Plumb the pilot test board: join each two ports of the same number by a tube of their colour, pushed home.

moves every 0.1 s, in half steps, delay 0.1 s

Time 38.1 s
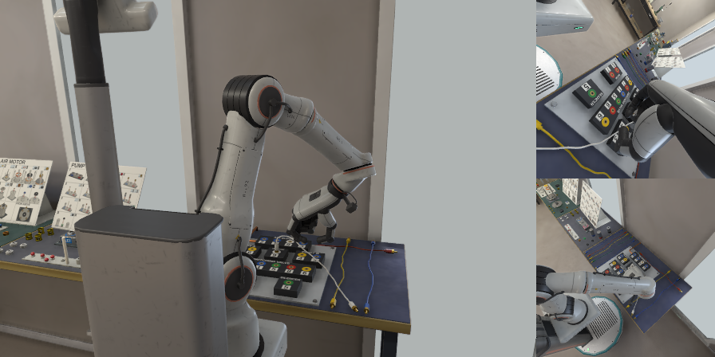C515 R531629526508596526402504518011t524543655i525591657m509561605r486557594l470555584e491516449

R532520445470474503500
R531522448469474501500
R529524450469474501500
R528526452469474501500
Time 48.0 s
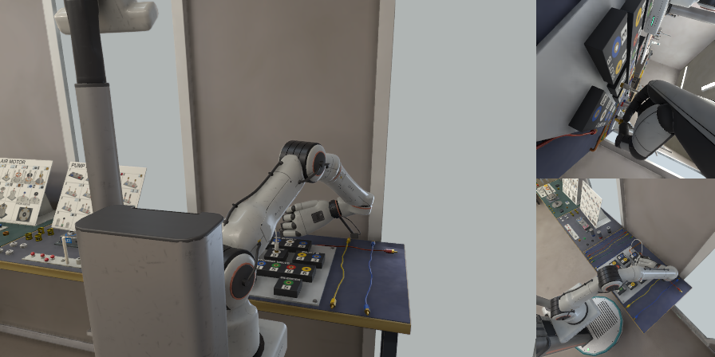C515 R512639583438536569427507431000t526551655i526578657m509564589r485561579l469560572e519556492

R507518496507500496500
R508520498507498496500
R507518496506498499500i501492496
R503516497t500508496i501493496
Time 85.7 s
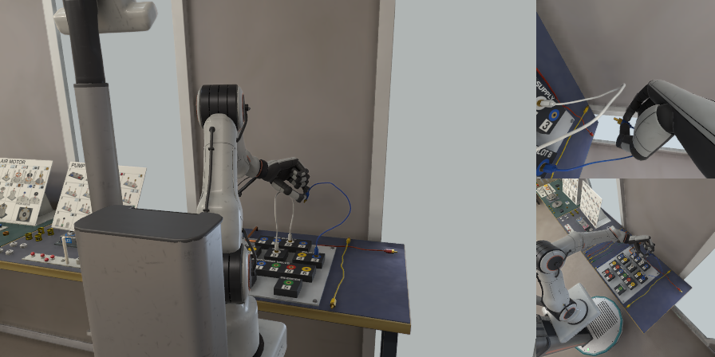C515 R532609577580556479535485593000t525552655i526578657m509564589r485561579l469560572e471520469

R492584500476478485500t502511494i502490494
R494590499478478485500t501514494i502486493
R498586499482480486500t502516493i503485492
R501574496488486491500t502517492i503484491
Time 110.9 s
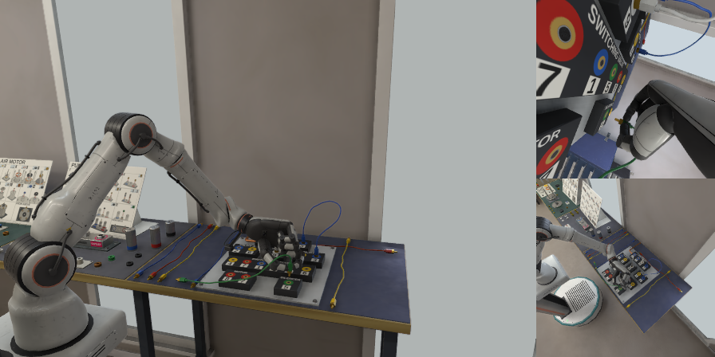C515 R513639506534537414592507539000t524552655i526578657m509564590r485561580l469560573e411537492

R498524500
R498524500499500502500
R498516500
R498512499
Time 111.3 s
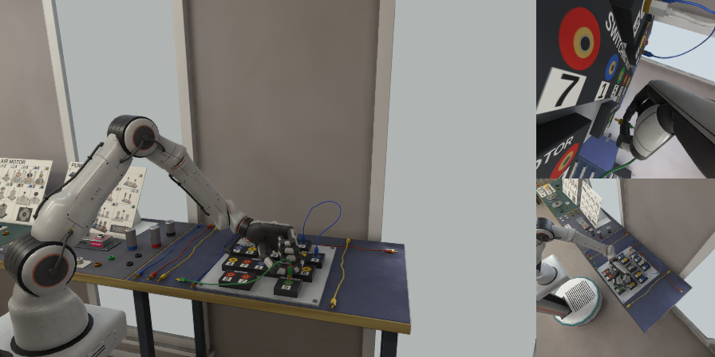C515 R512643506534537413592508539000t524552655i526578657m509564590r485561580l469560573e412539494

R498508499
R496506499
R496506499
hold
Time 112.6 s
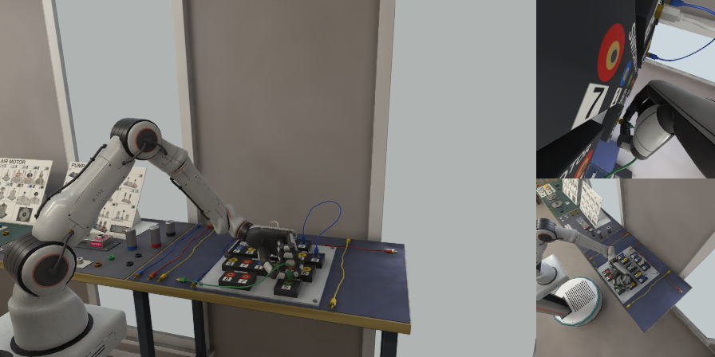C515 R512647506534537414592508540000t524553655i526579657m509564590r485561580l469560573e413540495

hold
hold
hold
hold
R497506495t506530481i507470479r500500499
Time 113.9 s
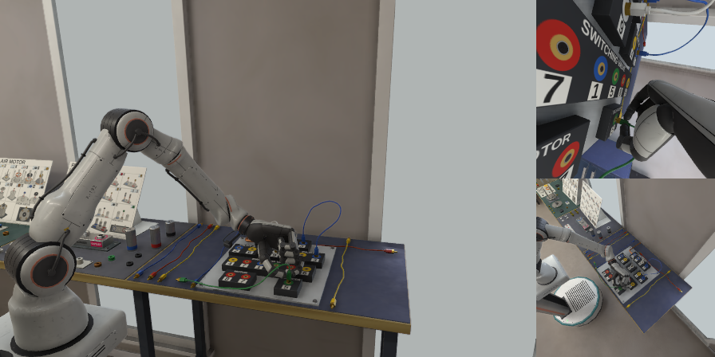C515 R512645506531555423592505540003t524549655i526583657m509563590r486561580l468559572e410534488

R501478494537502510500t500498500i499503499m499498511r500498505l501497508
R501480494533502509500m499500508r500495506l500499505
R501482494527502508500t500501500i500499500m500500503r500497507l500500505
R501488496515500505500m500500503r500499506l501500502
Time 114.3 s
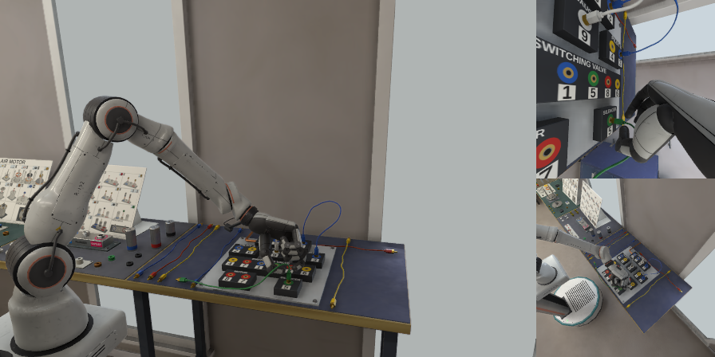C515 R512643506526575439592501540008t524545655i525588657m509561602r486557588l469556580e406526478

R500492498509500502500m500500503r500500503l501500502
Rr500500502l501500502
Rl501500502
R498498499
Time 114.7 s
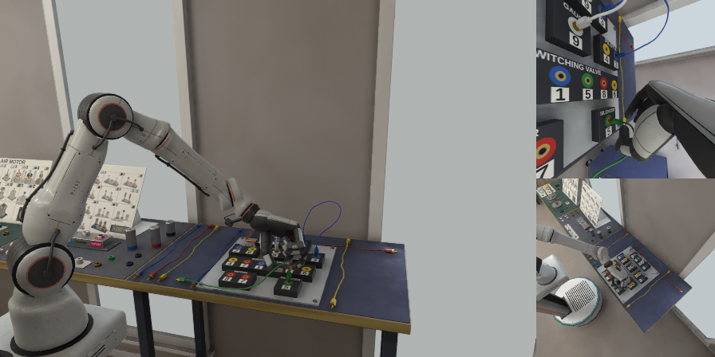C515 R512642506524579443592500540008t524546655i525588657m509561605r486557594l470557583e404524474

Rl500499501
Rt500502500i500497500l500499501
R498496499t500505500i500495500
R497496497i500495500
Rt500504500i501494500
Rt500503500i501494500
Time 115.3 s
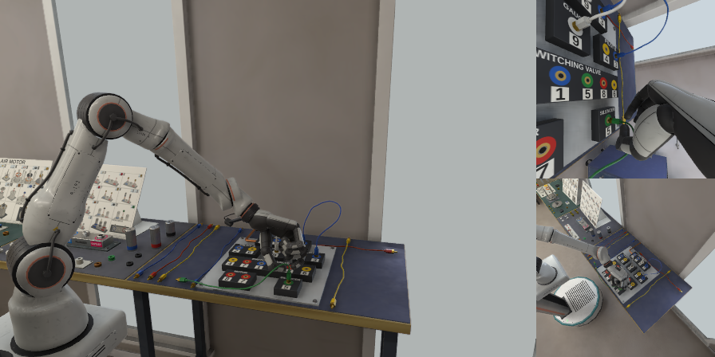C515 R512641505524579443592500540002t524550655i525584657m509561605r486557594l469555585e404523474

R498502499i501494500
R498506499t500503500i500494500
R498508500t500504500i500494500m500501500
R498506500t500504500i500494499
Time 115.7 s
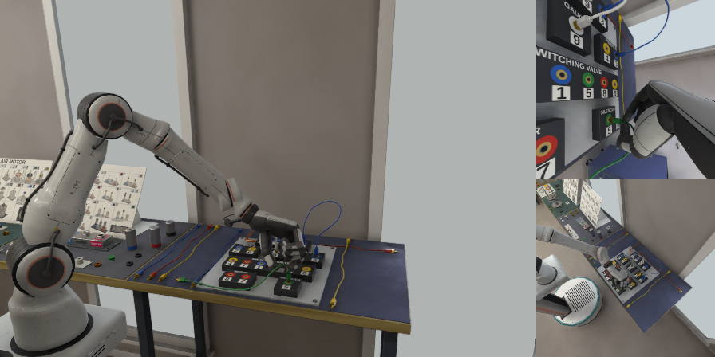C515 R511642505524579443592500540000t524553655i526578657m509561605r486557594l469555585e404524474

R496508501t500504500i501494499
R494512501t501505499
R494516499t501506497i501493497r500500499l501500499
R495522495t503519489i504482488m500500497r500501496l501501497
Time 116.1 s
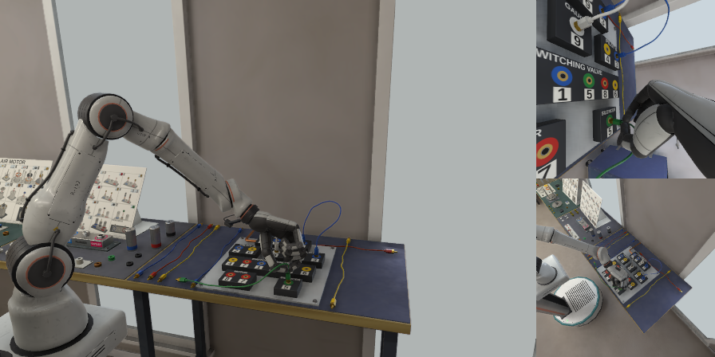C515 R511642506525579444592500540000t524555655i526574657m509562605r486557594l469555585e404524475

R494526493t505530481i507472479m500500495r500500496l501501496
R494530491t505532479i507470477r500500496l501501496
R494532491m500500495r500500496l501501497
R493536489i507471479m500500496r500500496l501501497
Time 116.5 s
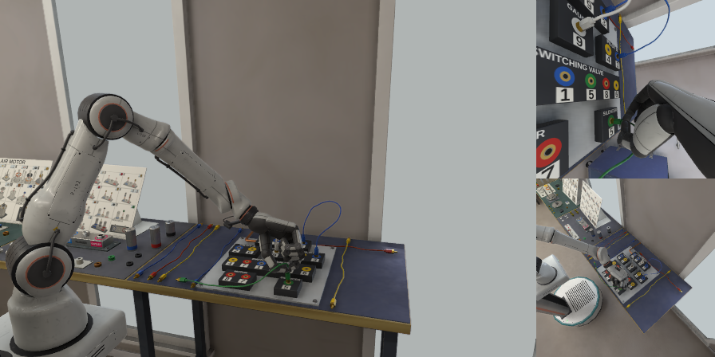C515 R511643506525579444592499540000t525558653i527573655m509562601r486557590l470557581e405524475

R494530491m500500496r500501496l500501497
Rt505530481m500500496r500501496l500501497
Rm500500496r500501496l500501497
Rm500500496r500501496l500501497
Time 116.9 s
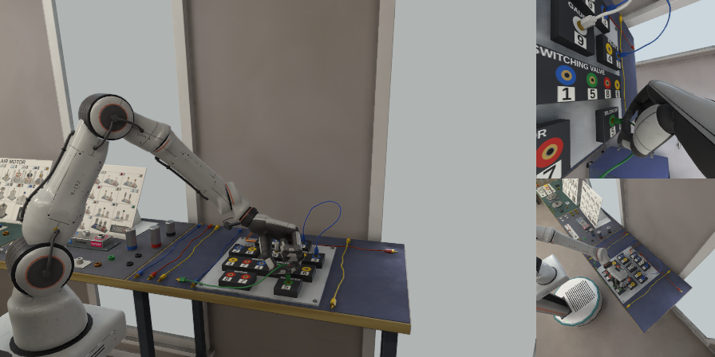C515 R511644506525579445592499540000t525558653i527573655m509562596r486557585l470558577e405524475

R494528491
R494518493t503520488i504481487m500500501r500500501l501499501
R495508497t501502497i501500497m500497505r500500505l500499502
R498502499t500487502i498515501m499500511r500499511l500498506
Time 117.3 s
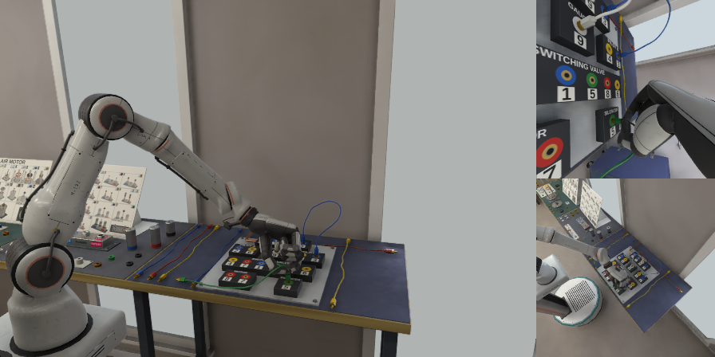C515 R511644506525579445592499540000t525558653i527573655m510562592r486558582l469559574e405524475

R498494500t499485502i497517502m499500509
R494476510501498496500t499484503i497516503
R492456516504494493500t500494501i499507502m500500503r499500503l500500502
R493438512512488489500t500499500i500500501m500501503l500500502
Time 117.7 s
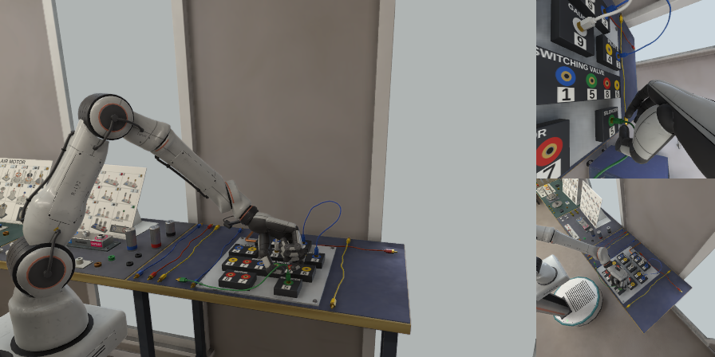C515 R511642507525579444592499540011t524544655i525590656m509561603r486557592l469557580e404524474

R495430503521484483500t500502500i500497500l500500502
R493432496526480481500l501500502
R486442493527478483500l501500502
R479456497524478488500
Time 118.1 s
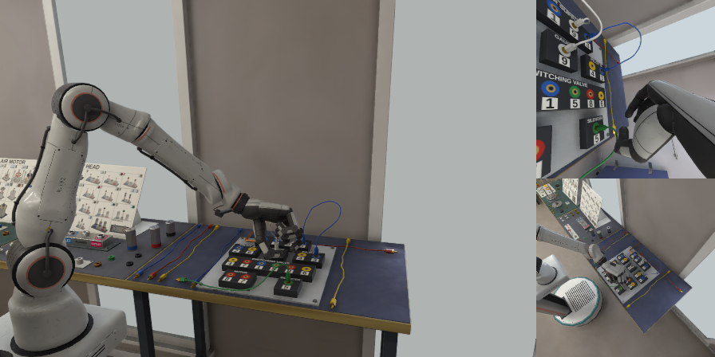C515 R510628509540582459585483549012t524543655i524591657m509562605r485557594l469557582e393517464

R473464500523480493500l500499501
R463476509522480497500
R454484515523480501500l501499501
R447494521519480504500
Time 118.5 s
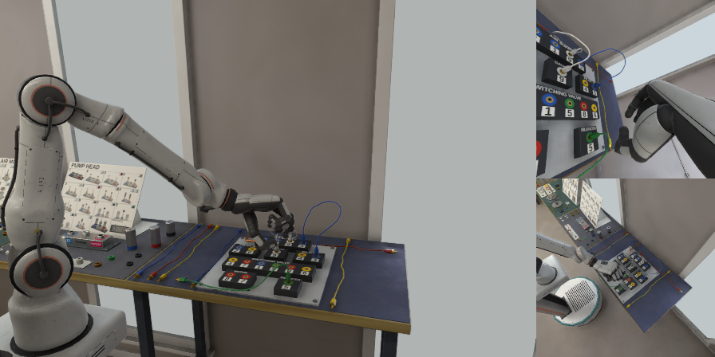C515 R505620511551584481575468558011t524543655i524590657m509562605r485557594l469556584e382513454

R439500527518480508500
R434508532515482511500
R432514534513482513500
R431520539514480515500
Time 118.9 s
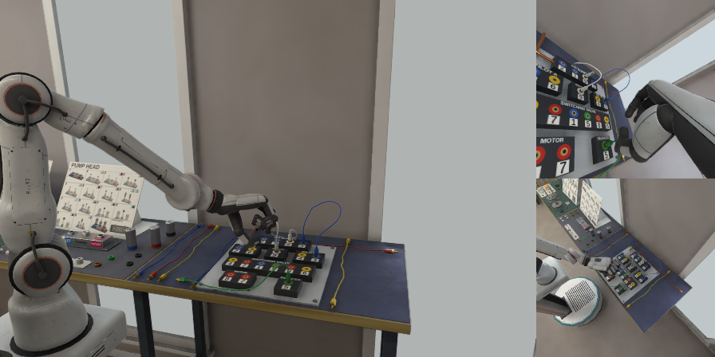C515 R492621518549587499568463564011t524543655i524590657m509562605r486557594l470556584e373512449

R433526536512482516500
R435530536510482518500
R438534533508482519500
R443538530509482520500
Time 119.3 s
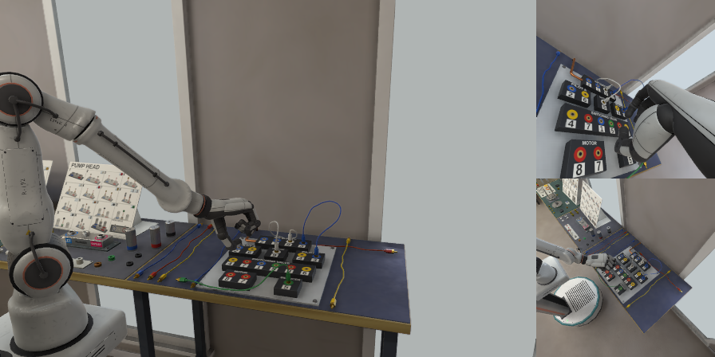C515 R477626526539591512563464569011t524543655i524590657m509562605r486557594l470556584e371512447

R444540525507480521500
R445540519505480521500
R444542513506480525500
R444540505504480528500
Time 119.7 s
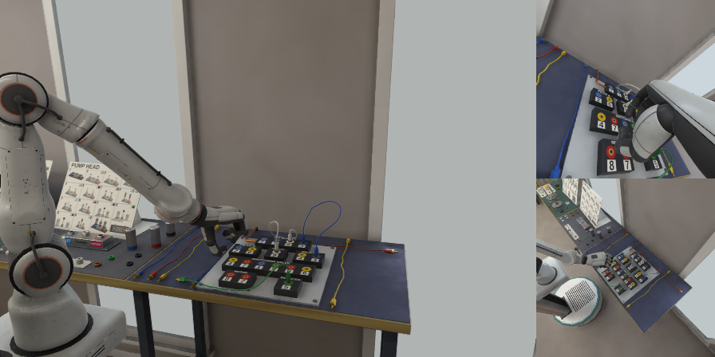C515 R464634531523595520557470576011t524543655i524590657m509562605r486557594l470556584e373512448

R439538496503478530500
R437532484500478533500
R436526472498480535500
R436520464498480535500
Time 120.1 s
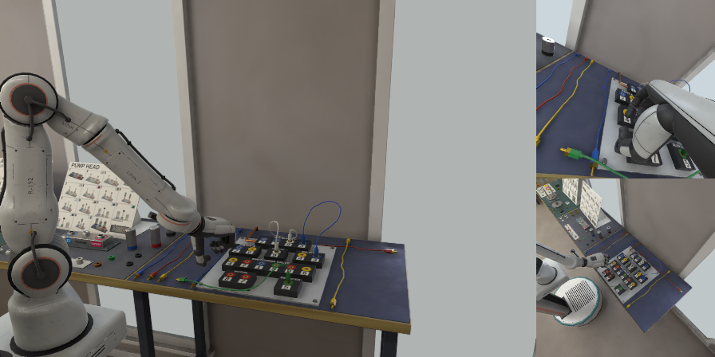C515 R450643531500597523550480584011t524543655i524590657m509562605r486557594l470556584e377512450

R442520462497482531500
R455522467495488524500
R472520478496492517500
R488512491
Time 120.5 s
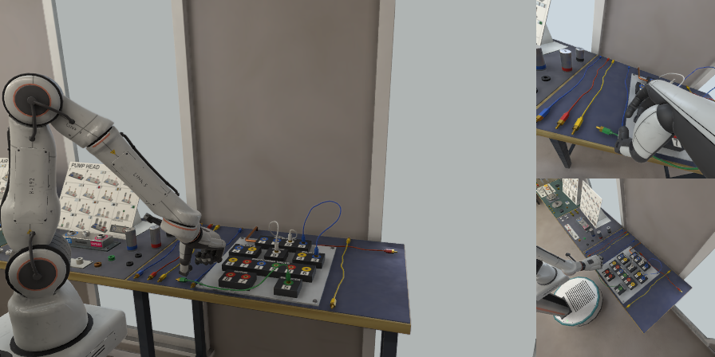C515 R437647523477595520544492590011t524543655i524590657m509562605r486557594l470556584e380513451

hold
hold
hold
hold
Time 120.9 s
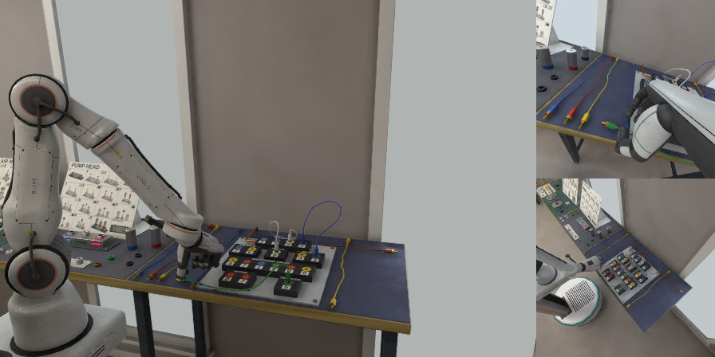C515 R435649521472594518542495591011t524543655i524590657m509562605r486557594l470556584e382513452

hold
R500500502
hold
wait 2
R491510504
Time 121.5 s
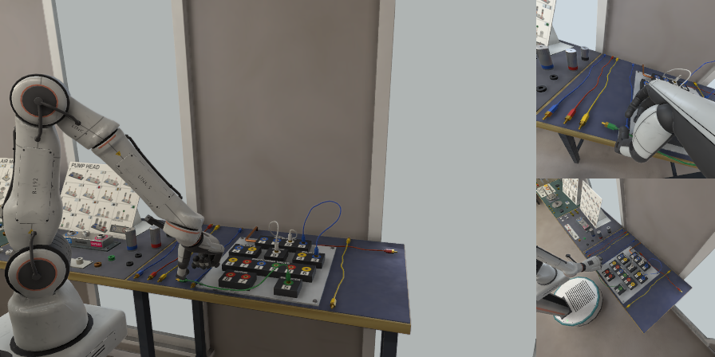C515 R435649522472594518542495591011t524543655i524590657m509562605r486557594l470556584e383513452

R481520508
R476528512500498500500
R474530512
R478532509
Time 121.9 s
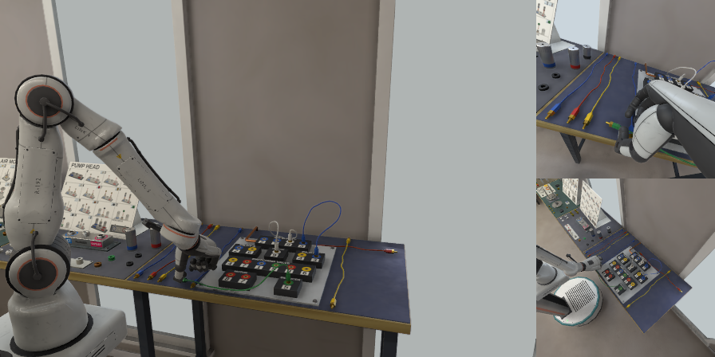C515 R432653524472594518541495591011t524543655i524590657m509562605r486557594l470556584e385513453

R483528506
R490522502
R494516501
R498508500
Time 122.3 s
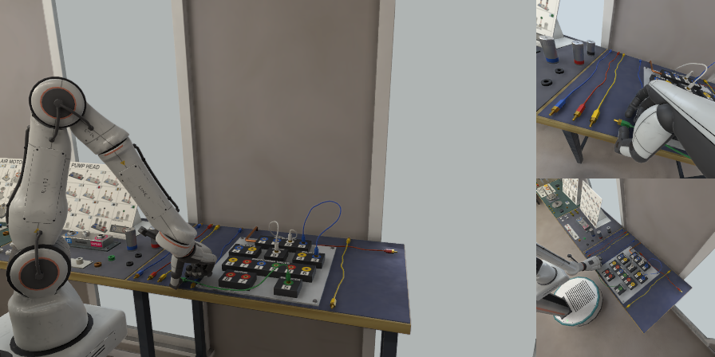C515 R428659525472594518541495591011t524543655i524590657m509562605r486557594l470556584e389514456

hold
hold
Rt500504500i501494499
hold
Ri501495500
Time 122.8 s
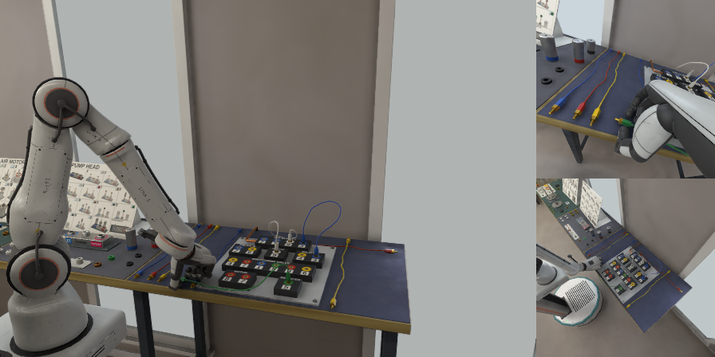C515 R428660525472594518541495591011t524544654i525589657m509562605r486557594l470556584e390515457

Rt499503500i500495500
Ri500495500
Rt499503500i500495500
Rt500504500i501495500
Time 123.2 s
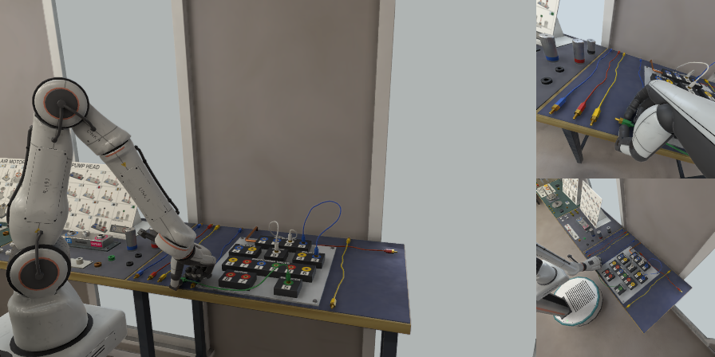C515 R428660525472594518541495591004t525547654i525582657m509562605r486557594l470556584e390515457

Rt500504500i500500499
Rt501511495i502489493m500500498r500500497l500500498
Rt503523488i505478486m500499495r500500496l500500496
Rt505531481i507470479r500500496l501500496
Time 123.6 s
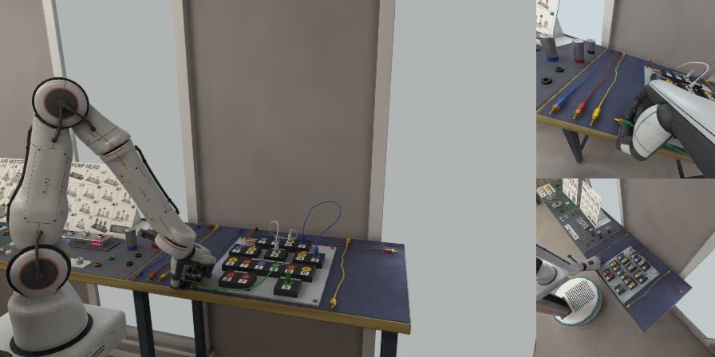C515 R428660525472594518541495591000t525550654i526580656m509562605r486557594l470556584e390515457

Rt504529483i506473481m500500495r500500496l501501496
Rt504528485i506474483m500500495r500500496l501501496
Rt504531482i507471480r500501496
Rm500500496r500501496l500501497
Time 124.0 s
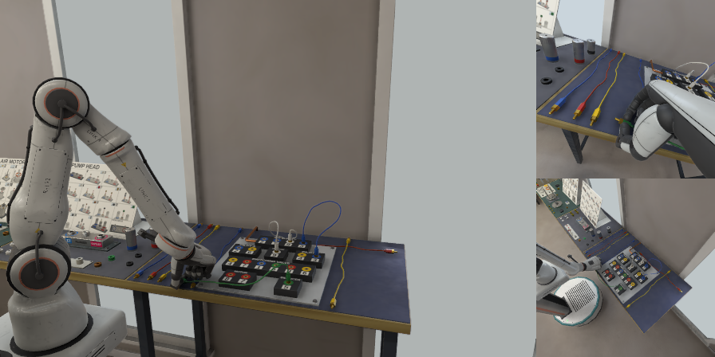C515 R428660525472594518541495591000t526552653i526578655m509562598r486557588l470557579e390515457

Rm500500496r500501496l500501497
Rm500500496r500501496l500501497
Rm500501496r500501496l500501497
hold
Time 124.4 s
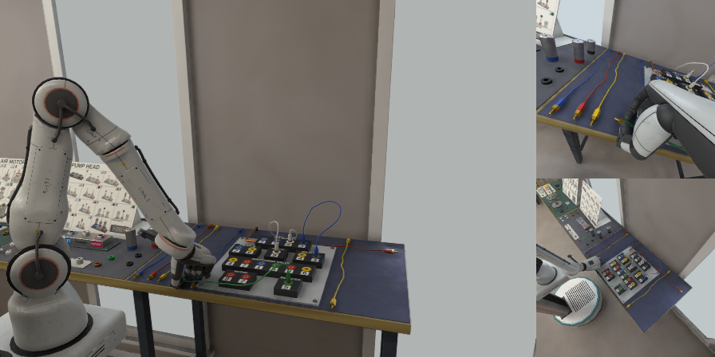C515 R428660525472594518541495591000t526552654i526578656m509562593r486558583l469558575e390515457

Rm500502498r500502498l500501498
hold
hold
R506488499500498498500t503529482i506472480m500501499r499502499
R514474499501496494500t502525485i505475483
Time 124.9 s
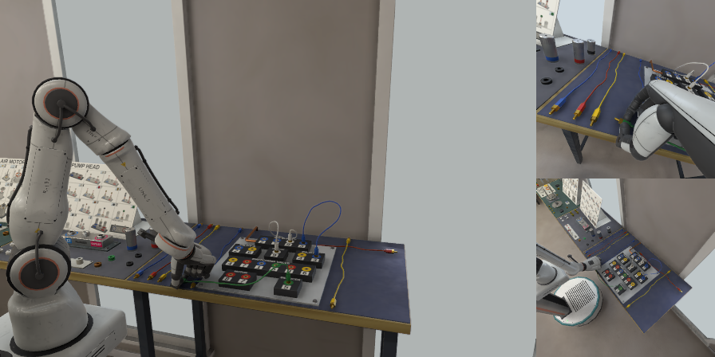C515 R428660525472594518541495591000t526552654i526578656m509564590r486560580l469559572e390515457

R531466499500494482500t502521488i505479486
R544466502499492471500t501517491i503482489m500500498r500501498l500501499
R550474503498490466500t501513493i503486492m500501496r500501497l500501498
R550482505498490464500t500509495i502490494r500501497l500501498
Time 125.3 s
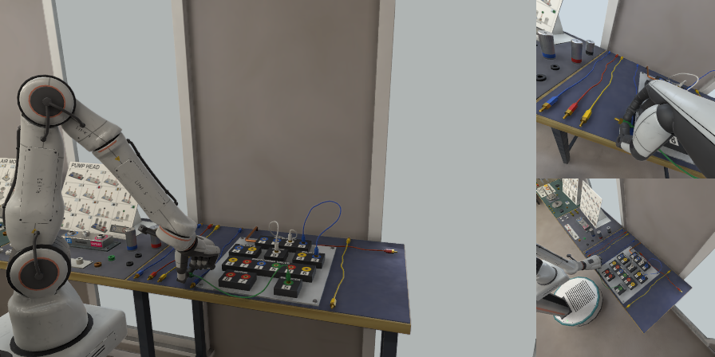C515 R435654525484597517536490593000t525552654i526578656m509564589r486561579l469559572e384513453

R550484505498490464500t501507496i500491495m500500499r499501498
R550482503498490464500t501509495i499490494m500499501r500501500l501500501
R554478502498490464500t502511495i501489494m500499502r500500501
R556472501497490462500t502513494i502487493m500500502r500500502l501499502
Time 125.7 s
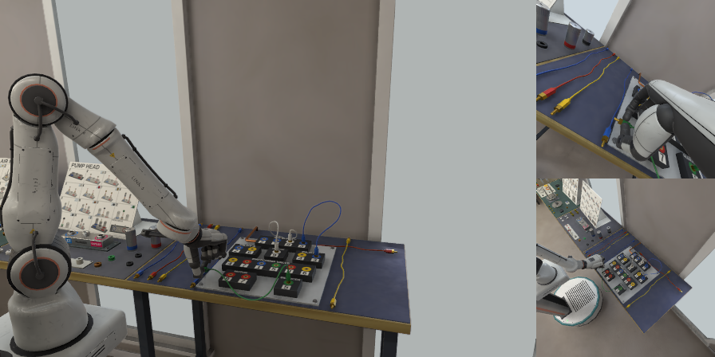C515 R447650526509598515525483595000t524551654i527578656m509565586r485562577l468561570e381513452

R557470499495490462500t503514493i503486492m500500502
R557470499493490463500t503515493
R561472498493490463500
R561474498493488463500
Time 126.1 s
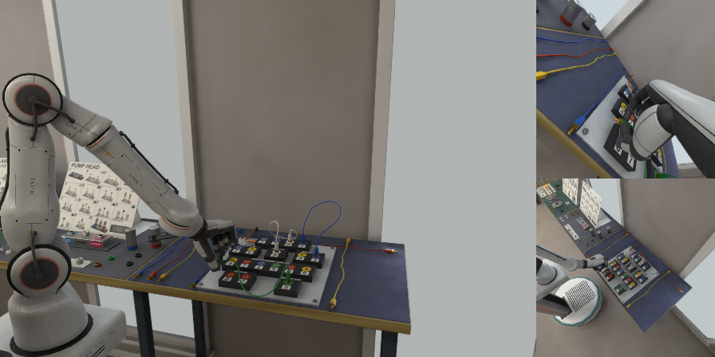C515 R461644526535593513513482597000t525551654i528578656m509564588r486562579l469560571e379512451

R563482497494486464500
R566488501496486464500
R567492505495486462500
R563496508493488463500
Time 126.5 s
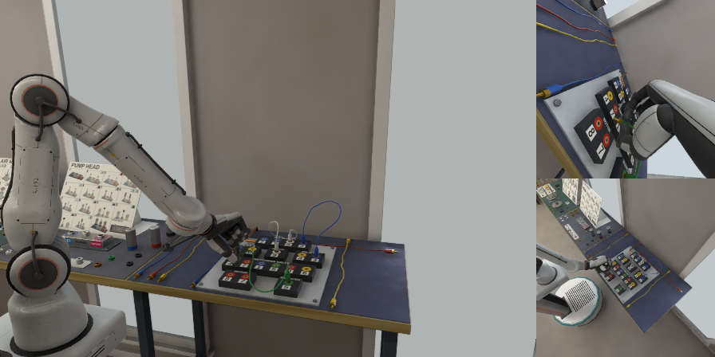C515 R477639526557581514498484599000t525551654i529578656m509564588r486562579l469560572e383513453

R559494515491488463500
R552492521491488463500
R547490526493490463500
R544492531493490463500
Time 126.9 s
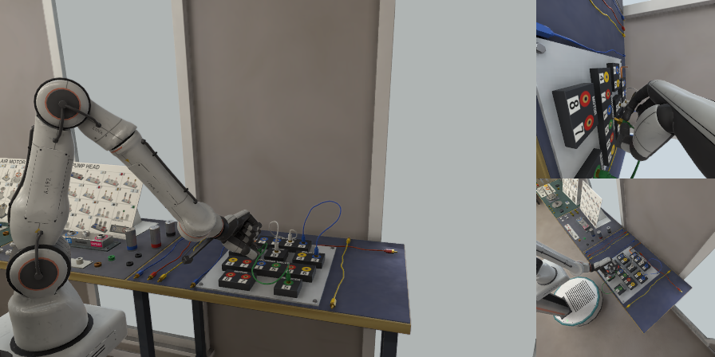C515 R491637529576564515486493599000t525551654i529578656m509564588r486562579l469560572e392515457

R543498533491490463500
R536506533492490465500
R529520526494492475500
R518530516496494484500t502516493i501484491
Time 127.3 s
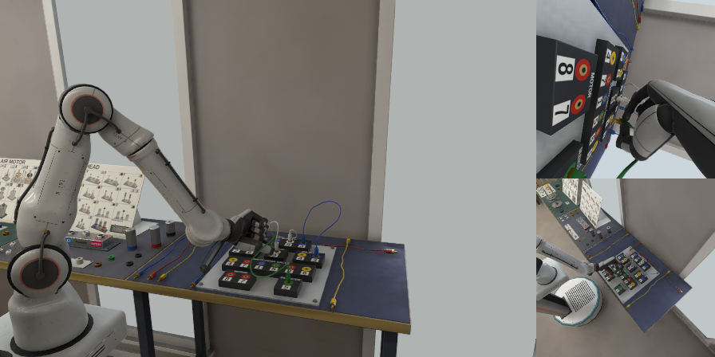C515 R501635536589543517479504598000t525551654i529578656m509564588r486562579l469560572e400519463

R506522507
hold
Rt502515493i503485492
Rt501511495i502489494
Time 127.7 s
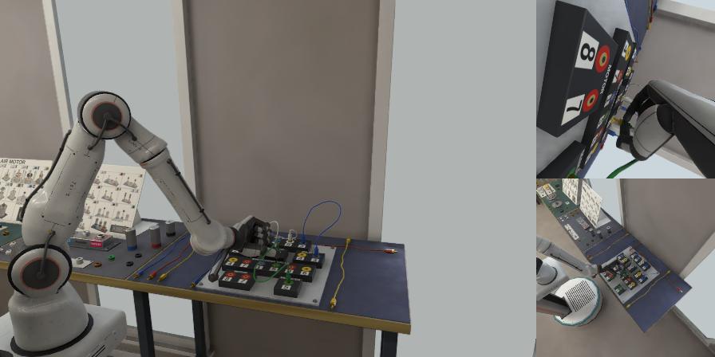C515 R504640538591537519477507597000t524551655i526577657m509564588r486562579l469560572e406522467

Rt501508496i502492496
R500498500
R500500500
R500510498499500496500
